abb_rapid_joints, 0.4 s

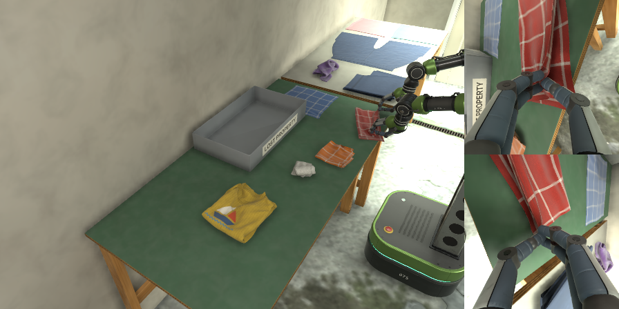R joints -24 -18 88 10 -64 15, 384 -83 26, 67 20 -72, 74 -5 67, 0, tips 0 -2 145, 12 3 146, -12 5 147. L joints -15 -27 92 14 -56 6, 344 127 26, 72 -19 -67, -69 -15 -70, 0, tips 0 8 146, 12 -5 147, -12 -4 147. Torso joints 813. Base. Camera 31 1598 1004, 48 -61 -62, -80 -59 -4
T_ROB_R: MoveAbsJ [-23.8,-18.5,88.4,9.6,-64.1,14.6], vmax, fine, tool0;
T_ROB_R: g_MoveTo 0.0;
T_ROB_R: Set_thumb [0.0,-1.7,145.1];
T_ROB_R: Set_index [11.5,3.0,146.1];
T_ROB_R: Set_middle [-11.5,4.6,147.4];
T_ROB_L: MoveAbsJ [-14.9,-27.1,92.2,14.4,-56.4,6.2], vmax, fine, tool0;
T_ROB_L: g_MoveTo 0.0;
T_ROB_L: Set_thumb [0.0,7.5,145.8];
T_ROB_L: Set_index [11.5,-4.8,147.3];
T_ROB_L: Set_middle [-11.5,-3.8,146.9];
Set_torso [812.7];
Set_base [0.0,0.0,0.0];

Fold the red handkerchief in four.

T_ROB_R: MoveAbsJ [-23.3,-18.2,88.8,9.5,-64.9,14.3], vmax, fine, tool0;
T_ROB_R: g_MoveTo 21.8;
T_ROB_R: Set_thumb [0.0,-21.2,144.7];
T_ROB_R: Set_index [11.5,20.8,146.1];
T_ROB_R: Set_middle [-11.5,20.8,146.1];
T_ROB_L: MoveAbsJ [-14.1,-26.9,92.6,14.4,-57.3,5.6], vmax, fine, tool0;
T_ROB_L: g_MoveTo 25.5;
T_ROB_L: Set_thumb [0.0,23.7,145.4];
T_ROB_L: Set_index [11.5,-23.2,147.0];
T_ROB_L: Set_middle [-11.5,-23.1,146.6];
Set_base [0.0,-0.2,0.0];
